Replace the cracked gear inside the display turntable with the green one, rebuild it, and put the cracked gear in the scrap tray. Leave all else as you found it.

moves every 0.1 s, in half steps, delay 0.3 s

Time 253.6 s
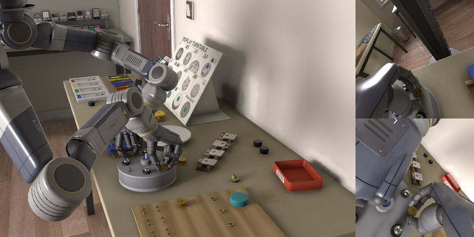C521 R488631508500600500581500558015t516532624i524563625m506562624r490543556l478542551e443595418 L463631530499600500581500558016t515469624i524437626m506439625r490457556l478458551e440566599

R502498498500492500500t500504499i499497499m500498499 L498500500500492500500t501497499i499503499m500501499
R502498498500484500500t500499500i500501500m500501500 L498500500500484500500t500501500i500499500m500499500
R502498498500464500500t500498500i500502500m500502500 L498500500500466498500t500502500i501498500m500498500e478502526
R500500498500444500500t499497500i500503500m500504500 L500500500500444498500t500503500i500496500m500496500
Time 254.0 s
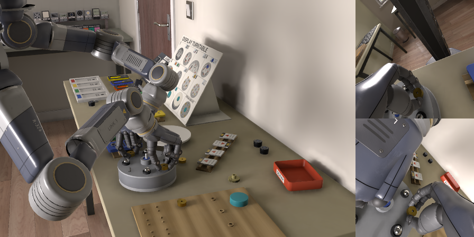C521 R488631508500600500580500560016t516532624i524563625m506563625r490542556l478542551e444595418 L463631530499600500580500560016t515469624i524437626m506439625r490457556l478458551e440566600

R500500498500428500500i500503500 L498498500500428500500t500503500i500496500m500496500e448508550
R500498500500416500500 L498498500500418500500i500496500
R500498500502410500500t500499500 L498500502500412500500i500497500m500497500r500501502l500501501e436502551
R500498502502410500500 L498500502498412500500t501501500r500501504l500502504
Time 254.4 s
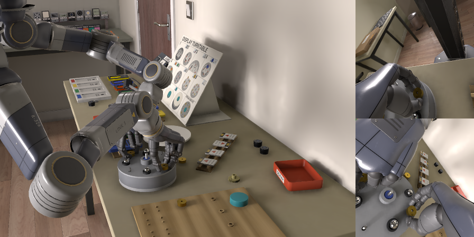C521 R488631508500600499552501586022t516529624i524566625m506566624r490543556l478542551e447588413 L463631530500600500551500586023t514472624i524434626m506435625r490457556l478458551e432567608

R500498502502414500500 L498498502500414498500l500501503
R500498502502416500500t500499500r500499502l500499501 L496500500500418500500e452504526
R500498500502418500500t500498500r500499504l501498503 L496500498500420500500r500500502l501500502e443550511
R498498502500420500500m500501500l501498506 L496500498500418500500i499500499l500500502e443576494
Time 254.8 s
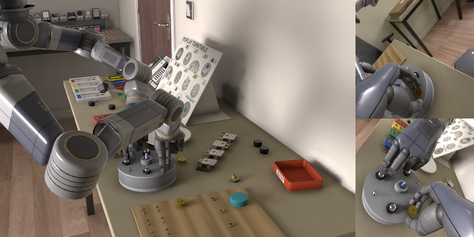C521 R488631508500600499488501599024t516528624i524568625m506567624r490543556l478542551e455580416 L463631530500600501488499599027t515474624i524431626m506433625r490458559l478460554e419567618

R498498502500418500500i499500500m500501501r500499506l500499504 L498500500500416500500r500500502
R498498500500412500500 L500500500500412500500r500500502l500500502
R498500500500410500500r500499505l500500502 L500498500502408498500
R498498500500408498500r500500502e527464592 L500498500502406498500r499500502
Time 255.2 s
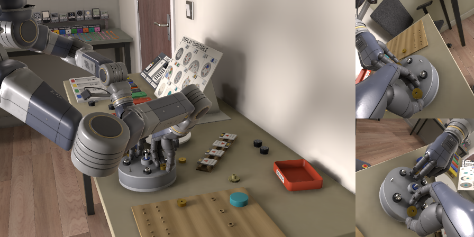C521 R488631508500600500433500574026t516526624i524568625m506567625r490541561l478540556e464576430 L463631530499600500433500574027t515474624i524432625m506433625r490458561l478460556e407580618

R496498498500408498500r500500502 L500498500502408500500r499500502l500500501
R498498498500414500500l501500502 L498500500502412500500l500500501
R498500500500426500500t499499500 L496502500502426500500m500499500
R498500500500458500500e503484540 L496502500502458502500r500501501
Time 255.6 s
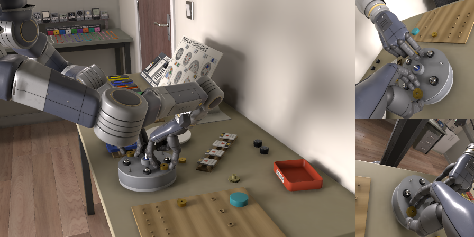C521 R488631508500600500401500514026t516526624i523568625m506568625r490540565l478540558e470569449 L463630530500600499401500515027t515474624i523431625m506433625r490459564l478460557e403600603

Rl500499501 L496502500502486502500l501501501
hold
R498500498500500500500 L498500498502500500500r500501501
Ll501501501
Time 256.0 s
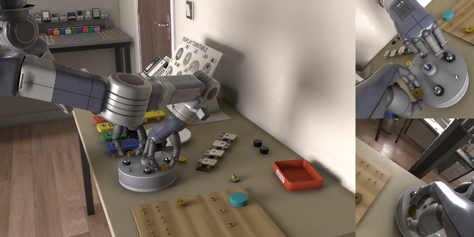C521 R488631509500600500402500479027t515526624i523568625m506568625r490540566l479540559e471566458 L463631530500600499402500479027t515474624i523431625m506432625r490459565l478460558e405608591

hold
Rt500504500i500496500m500495500 Lt500496500i500503500m500504500
R496498500 L498500500500502500500
R496498500500502498500i500496500m501495500 Lm500504500
Rt500503500i500497500 L498500500500502500500t500499500i500503500m500504500
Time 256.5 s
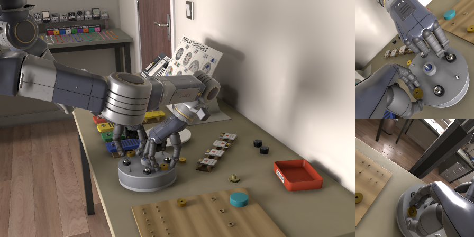C521 R488631508500600500402499479027t515526624i523568625m506568625r490540566l478539560e471566458 L463631530500600500402500479027t515474624i523431625m506432625r490460566l479461560e405608591

R498498498500504500500t501504499m500498499 L498500500500504500500t500502500
R498500498500510500500t501512497i499495498m499494497r500500498l501501498 L500498500500510500500i500503500
R500500500500524500500t502520493i499491496m499490495r500500497 L500498498500524500500t500499500i500498500m501500500
R498498498502558500500i499491497l501501497 L498500498502558500500t501490498i500502500m500503499r500499499l500499499e491456565
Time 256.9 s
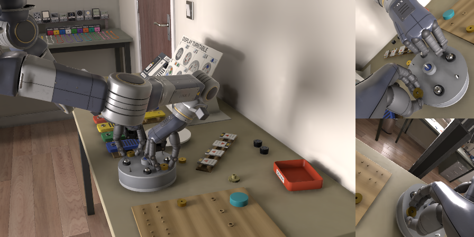C521 R488631509500600500402500480019t515529624i524563625m507563626r490540566l478539560e471566457 L463631530500600500402500481020t515471624i523435625m506437625r490460566l479461560e405607592

R498498498502588500500t502520493i499490497m500490496r500500497 L498500500500588500500t502481495i499506498m500507497r500500497l500500497
R498498498500600500500r500500497l501500498e482530405 L498500500500600500500t502478492i499510497m499510495l501500497
R498498498500600500500i498490497l500500498 L498500498500602500500t501480493m499509496r500500497l501500497
R498498496500594500500r500500497l500500498 L498498498498596500500t501480493i499510497m500509496r500500497l501499497
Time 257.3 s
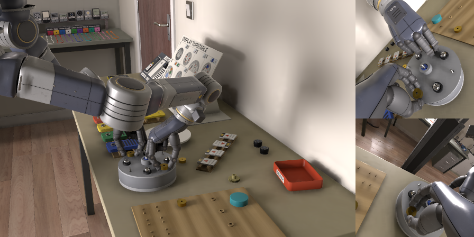C521 R488631509500600500401500512016t515531623i524562625m506562624r490540563l479540557e470570447 L463631530500600501401500512018t516470624i523436625m506438625r490460566l479461559e403598604

R498498496502586500500t502519494i498491498l500500498e464528421 L500498498498586500500
R498498498502582500500t502517495m499491497r500501497l500501498 L500498498498582500500r500500497l500500498
R498498498500580500500i499491497m499492497r500501497l500501498 L500498498498580500500r500499497l500500498
R498498498500580500500t501514495i499492497m500493497l500501498e462516445 L500498498498580500500t501482494i498509498m499509497l500500498
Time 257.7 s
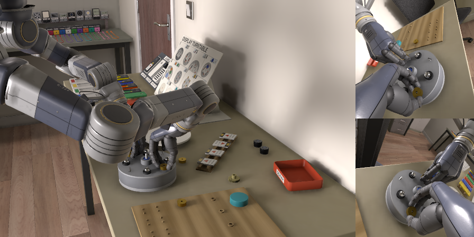C521 R488631508500600499434501575016t515531624i524562625m506561625r490540560l479540555e463577427 L463631530500600501434499575015t516467623i524436625m506439624r490460562l479460555e409576619

R498500498500584500500t501512497i499494498m500494498r500501498l500501498 L498498498500584500500t501483494m499508497r500499497l500499498
R498500496500588500500t501510497i499495498m500495498e455534467 L498498496500588500500t501484495i499508498
R496500496500590500500t501511497r500501499 L498498496498590500500t501486495m500507497r500499498l500499499
R496500498500590500500i499494498r500502499e464544499 L498498496498590500500t500487496i499507498l500499499
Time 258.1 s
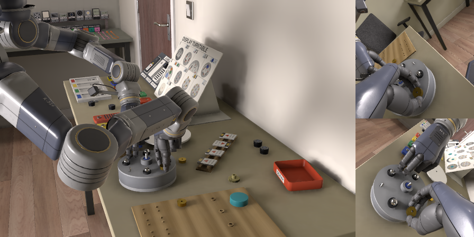C521 R488631508500600500489500599016t515531624i524562625m506561625r490541557l478541552e454581415 L463631530500600500489500599015t516467624i524436625m506439625r490459559l479460553e420569617

R498498498500588500500t501512496i499493498m500493497 L498498496500588500500m500506498r500499499
R498498498500584500500t501514496 L498498498502584500500t500488497i499506498r500499499
R498498498500566500500t501515496i498492498m500492497 L496498498500564500500m500505498r500498499e548486452
R498498498500534500500 L498498498500532500500t500488497i499505498
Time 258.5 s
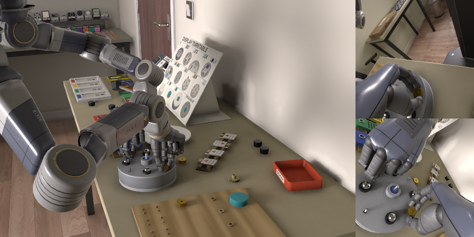C521 R488631508500600500553500585016t515531624i524563625m506562625r490543556l478542551e445591414 L463631530500600500553501585015t516468624i524437625m506439625r490458557l478459551e433569606

Lt500489496m500504498
Rt500509497i499494498m500495498 Lt500490497i499504499
Rt500507498i500495499m500496499
R498498500498496500500t500504499i500497499m500498499 L498498500500496498500t500495499i500503499m500502499
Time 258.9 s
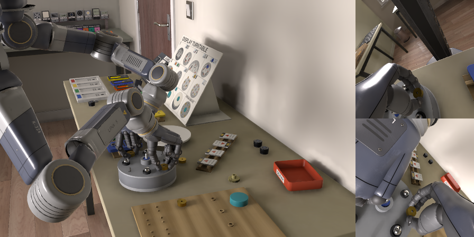C521 R488631508500600501581500558016t515531624i523563625m506561625r490543555l478542551e443596418 L463631530499600500581501559016t516469624i523437625m507439625r490457556l478459551e440567599

R498498500498488500500t500501500i500499500m500499500 L498498500500490498500t500499500i500501500m500501500
R498500498500474500500t500499500i499501500m500501500 L498498500500476500500t500501500i500499500m500499500
R500500498500454500500t500498500i499503500m500503500 L498498500500454500500t500502500i500497500m500497500
R498500500500436500500t500497500i500504500m500504500 L498500500500436500500t500503500i500496500m500496500e453510544
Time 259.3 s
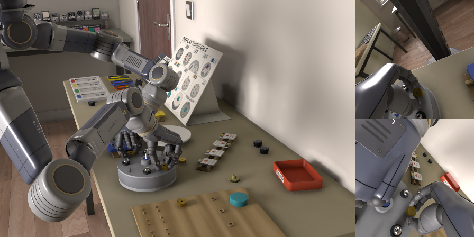C521 R488631508500600500580500560017t515530624i524563625m506562625r490543555l478542551e443595418 L463631530500600500580500560017t515469624i523436625m507439625r490457556l478459551e439567600

R498500500500422500500t500497500m500504500 L498500502500422500500m500497500
R500500500500416500500i500502500m500503500 L498500502500414500500t501502500i499500500e436506551
R500498502502412500500m500502500r500499502l500499501 L498498502500412500500i500502500
R498498502502412500500 L498498502500412500500
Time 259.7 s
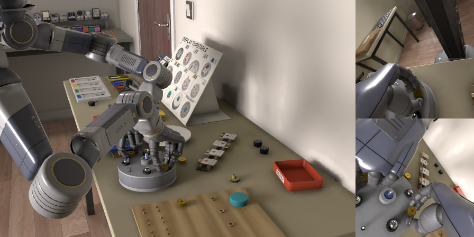C521 R488631508500600499551501586023t515528624i523567626m506565626r490543555l478542551e447587413 L464631530500600500551500586023t515472624i524433625m507435625r490457556l478459551e429570609

R498498502502414500500 L496500500500416500500t500501500i500501500m500498500r500501502l500501501e452490532
R496498500500418502500t500499500r500498506l501499505 L496500500500418500500i500499500r500502504l500501503e453514520
R498498500500420500500r500499505l500500504 L496500500500420500500i500498500r500501503e452542506
R498498502500420500500i501500500r500499503l501499503 L498500500500422500500
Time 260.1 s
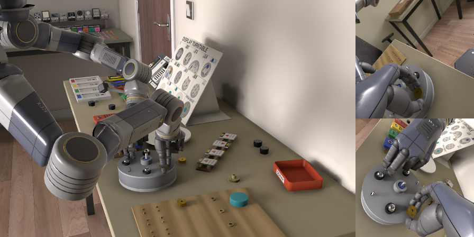C521 R488631508500600500488500599026t515526624i523568626m506567626r490542557l478541552e456580418 L464631530500600500488500599024t516474624i523434625m507434625r490457556l478459551e417569618

R498498500500418500500r500500502l500500502 L498500500500420500500r500500502l501500502
R496500500500414500500r500500502 L498498500500412498500
R498500500500410500500l500500502e533464592 L500498500502406498500m500499500
R498500500500406500500r500500502 L500498500502404500500r500500502l500500502
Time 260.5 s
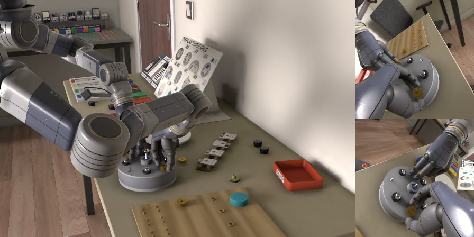C521 R488631508500600500433500574027t515526624i524568626m506568626r490541562l478540556e465576432 L463631530499600500434500575026t516474624i523433625m507433625r490458559l478460554e407581617

R498498500500410500500r500500502l500500501 L500500500502408500500t499500500
R496498498500416500500l500500501 L498500500502416500500r500500502
R498498498500438498500r500499501e504478552 L496500500502438500500r500500502l500500502
R498500498500472498500l501499501 L496502498502470500500
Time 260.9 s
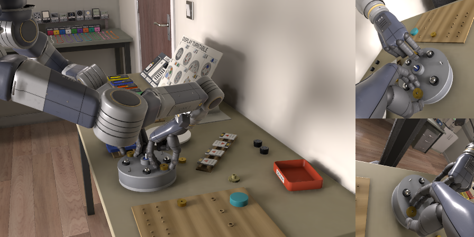C521 R488631509499600500401499515027t515526624i524568626m506568626r490541564l478540558e470569451 L463631530500600499401500516027t516474624i523433625m507432625r490458561l478460556e404601601

R498500498500494500500l501499501 Lr499500502
hold
Lr500501501l501501501
Rt500505500i500494500m500494500 Lt500495500i500504500m500505500r500501502
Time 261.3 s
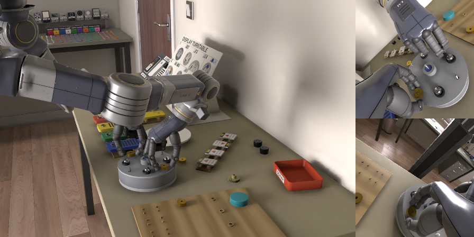C521 R488631509500600500402500479027t515526624i524568626m506568626r490540566l478539559e471566458 L463631530501600499402500479027t515474624i523433625m507432625r490458564l478460558e405607592

L498500500502502502500
R498498500500502500500 Lr500501501
Rt500501499i499498499m500499499 L498498498500502500500t500499500i500499500m499500500
R498500498502506500500t501508498i499495498m500496498r500500499l500500499 L498498498500506500500t501491497i500503499m499503498r500500498l500500499
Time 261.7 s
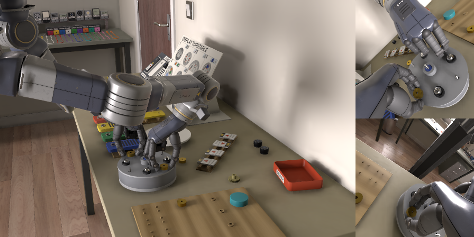C521 R488631509500600500402500479020t515529624i524564626m506563626r490540566l479539559e471566458 L463631530500600500402500480021t515471624i523435625m507435625r490459566l479461559e406607592

R498500498502514500500t501514495i498492497m500493496r500500497l500500497 L498500500500514500500t502482494i499507498m499507497r500500497l500500497
R498498498500534500500t502519494i498490497m500491496l501500497 L500500500500534500500t502479492i499510497m500509496l501500497
R498498500500562498500t502516495i499491497m500493497r500500497 L500498500500564498500t502481493m500507497r500500497e488450573
R500498498500582500500t501512496i499493498m500495498r500500497l501501497e492522428 L500498500500584498500t502480493i499510497m500508497r500500497l501499498
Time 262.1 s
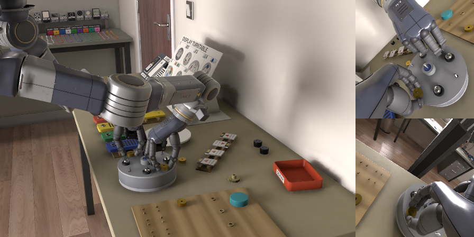C521 R488631509500600500401500485016t515531624i524563625m506561625r491540565l479539558e471567456 L462631530499600500401499485017t515469624i524436625m506437624r490460565l479461558e405606593

R500498498500588500500 L500498498500590500500l500500498
R500498498500588500500r500500497 L500498498498592502500r500500497l500500498
R500498496500588500500t501511497m500496498r499500497l500500498e467530414 L498500498498592502500l500500498
R498498496500586500500 L498500498498586500500
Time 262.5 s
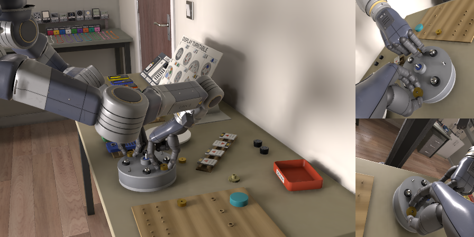C521 R488631509500600500408500539015t515531623i524563625m506561624r491540561l479540555e469572442 L463631530500600501408500540015t515468623i524437625m506439624r490460561l479460555e404592610

R498498498500580500500e462524429 L498498498498582500500i498510497r500499497l500499498
R498498498502578500500t502513497i499492498m499494498r500501498l500501498 L498498498500580500500e544450501
R498498496500580500500t502511497i499493498m499495498 L498500496500582500500
R498498496500584500500 L498498496498586500500m500507498r500499499l500499499
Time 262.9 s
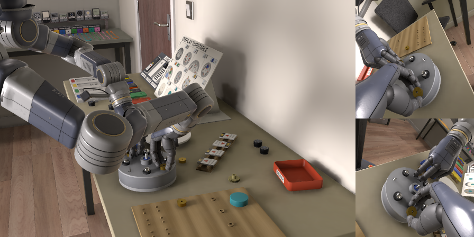C521 R488631508500600499450500587016t515531623i524563625m507561624r490540558l479540553e461578425 L463631530500600501452499588015t515468623i524437625m506438624r490460559l479460553e413570620

R498500498500586500500r500502499l500501499 L498498496498588500500t501482494m500506498
R498500498500586500500t502511497m500494498 L498498496498590500500t500485495i499509497m500505498r500499499l500499499
R498498498498586500500t502513496i498492497 L496498496500590500500t499489497i499507498m500503499r499499499e572492448
R498498498500586500500i498491497r499501499 L496498496500588500500t498490497m500502499
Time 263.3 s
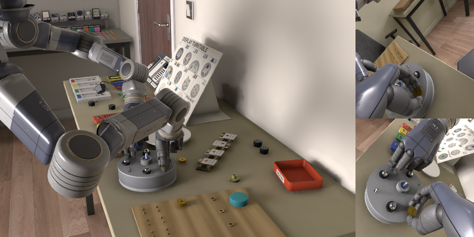C521 R488631508500600500510500599015t515532624i524563625m506561625r490541557l478541551e452583414 L464631530500600500513500599015t517468624i524436625m506439624r490459557l478459551e422570615

R498498498500582500500t501513496 L496498498500584500500t498487496r500499499
R498498498500574498500 L496498498502574500500t498485496i499508498m500503499e556484443
R498498498500548498500 L496498498502546500500t499484495m500505498
hold
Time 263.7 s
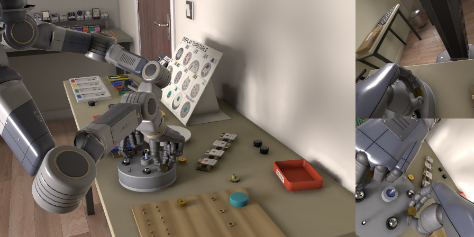C521 R488631508499600500567500574015t515532624i524563625m506561625r490542556l478542551e446590414 L464631530500600499571501570016t516468624i523436625m506439624r490458556l478458551e436568603

Rt501510497i499493498m500495498r500501500 Lt499483494i499510497m500506498
Rt501508498i499494499m500497499 Lt499485495i499509497m500505498
Lt498486496i499508498m500504499
Rt501507498 Lt498487496i499507498m500503499
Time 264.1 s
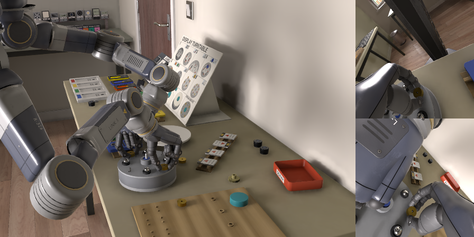C521 R488631508500600500581500559015t515532624i524563625m506561625r490543556l478542551e444594417 L463631530500600500584500554015t516468624i523437625m506439624r490457556l478458551e441567598

R498498498500496500500t500504499i500497499m500498499 L498498500500494500500t499494498i500503499m500502499
R498498500500488500500t499500500i500500499m500500499 L498500500500486500500t501500500i500499500m500500499
R498498500500470500500t500499500i500502500m500502500 L498500500500470498500t500501500i500498500m500499500
R498498500500450500500t500497500i500503500m500503500e520460474 L498498500500452498500t500502500i500497500m500497500e469506537
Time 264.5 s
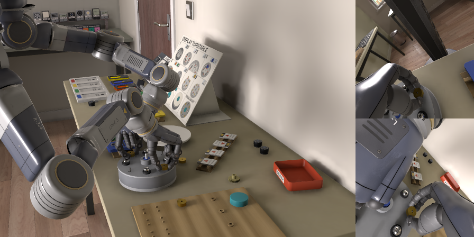C521 R488631508500600500580500560016t515531624i524563626m506561625r490543556l478542551e445593417 L463631530500600500583500555016t515469624i524437625m506439625r490457556l478458551e440567598

R498498500500436500500t500497500i500503500m500503500 L498500500500436500500t500503500i500496500m500496500
R498500500500430500500 L498500502500428500500i500498500e447510546
R498500502500426500500t500499500 L498500502500426500500
R498498502500426500500m500502500r500499501l500500501 L498498502500426500500m500499500r500501502l500501501e445504542
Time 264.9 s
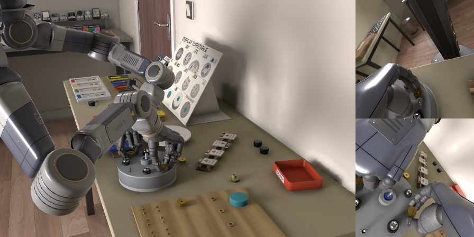C521 R488631508500600500556500583022t515528624i524566626m506564625r490543556l478542551e448586412 L464631529500600500560500580022t515472624i524434625m506436624r490457556l478458551e434569606

R498498502502426500500t500499500m500502500r500498502l500498502 L498498500500426500500t500501500m500499501r500503503
R498498500502424500500r500499504l501497503 L498500500500424500500m500499501r500503503l501503503e453492534
R498498500500424500500m500501500r500499503l500499504 L496500500500424500500i500499500m500498501r500501505l501501505
R498498502500424500500t500499500r500499507l501499503 L496500500500426500500m500499500r500500504l501501504
